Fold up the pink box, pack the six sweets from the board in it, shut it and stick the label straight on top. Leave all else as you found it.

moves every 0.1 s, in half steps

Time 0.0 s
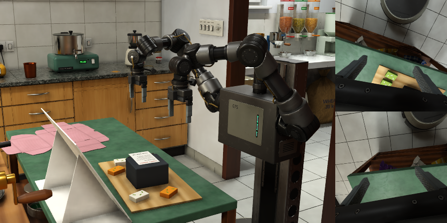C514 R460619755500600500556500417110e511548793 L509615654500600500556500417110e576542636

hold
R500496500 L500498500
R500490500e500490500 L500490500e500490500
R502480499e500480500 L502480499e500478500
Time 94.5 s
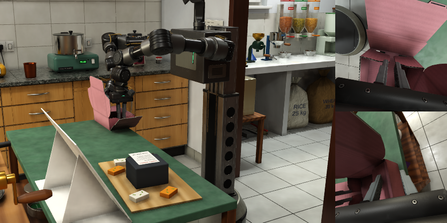C514 R408639786467572439456546577039e410560883 L440640746499600500413499451016e489544720

R506522487525500512495e507472417
R507524485533500516500
R502526489536500519496
R501522491536500519500
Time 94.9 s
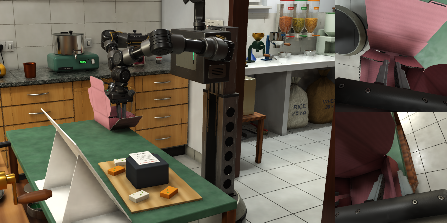C514 R410642784460577451452529583031e412554864 L440640746499600500413499451016e489544720

R499522496536502519500
R497522499537502521500
R496520501534500520490
R493512504529500517500
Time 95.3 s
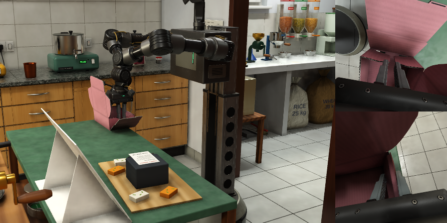C514 R410645783448581472450498587024e419552845 L440640746499600500413499451016e489544720

R493504509523502511490
R491502510515502506490
R491504511511502502490 L502516499
R492506507504502501490
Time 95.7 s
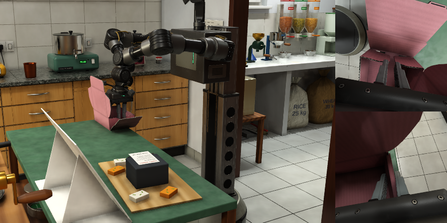C514 R409645785445580477450491586018e420552841 L440640746499600500413499451016e489544720

R495504504497502497491
R496506499491502493493
R497506499489502491500
hold
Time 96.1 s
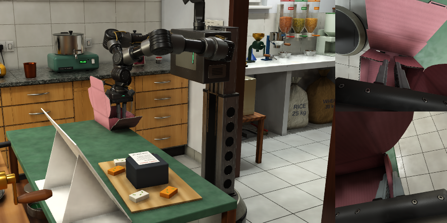C514 R409645785449581471450499587009e417552848 L440640746499600500413499451016e489544720

R497506499499502498500
hold
hold
R497514499
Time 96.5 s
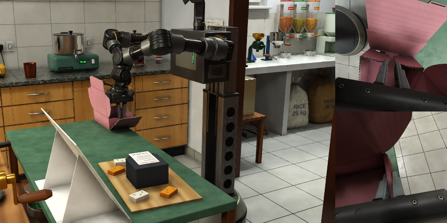C514 R409645785449581471450500587009e417552848 L440640746499600500413499451016e489544720

R497524499e502510493
R497532499
R496538499
R496538499
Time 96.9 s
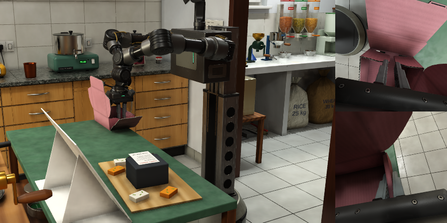C514 R409647785448580470450500587009e417553847 L440640746499600499413499451016e489544720

R496538499
R496532499
L502516499501502497500
R496528499
